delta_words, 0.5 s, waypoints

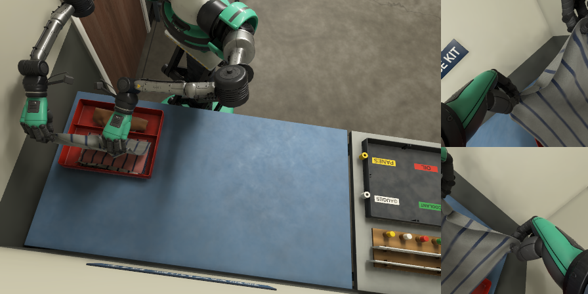R -500 948 385, 0 94 -35, 2 -35 -94, 0, tips 14 45 121, 21 54 125, 4 56 124, -12 51 122, -28 53 109. L -297 970 362, -11 94 -33, 30 35 89, 0, tips 16 -45 122, 20 -57 125, 4 -57 124, -13 -52 122, -28 -54 109. Base. Camera 2083, 6 93 36, 100 -7 0

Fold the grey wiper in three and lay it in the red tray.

R left 1 down 14 near 13 tipnear 2t503511495i499491496m500498499r500500500l500500500 L left 1 down 13 near 13 tipnear 2 tipleft 1t503478489i500515494m500507497r500500500l500500500 B500500500
